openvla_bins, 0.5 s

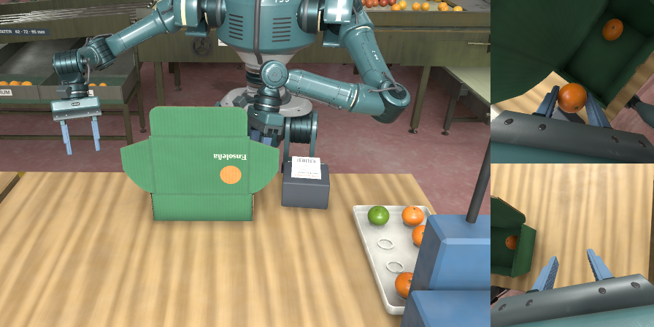R -398 -38 1135, 14 99 8, -94 16 -29, 55. L 28 -15 1144, -18 95 25, -40 -30 86, 48. Base. Camera 692, 1 -87 -49

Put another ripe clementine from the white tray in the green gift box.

128 128 128 128 128 128 127 38 135 133 130 153 139 108 128 128 128
